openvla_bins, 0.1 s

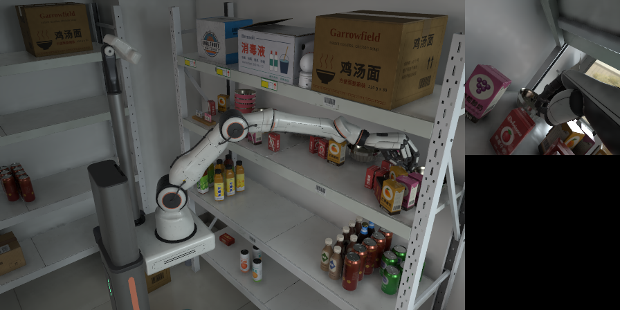R 664 43 1461, 57 80 17, 76 -43 -49, 0, tips 22 60 175, 33 73 177, 9 74 176, -14 61 80, -31 60 73. Camera 768, -3 -90 -43

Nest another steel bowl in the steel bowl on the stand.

128 128 128 127 127 128 0 128 121 130 129 134 129 128 134 129 128 127 130 128 127 130
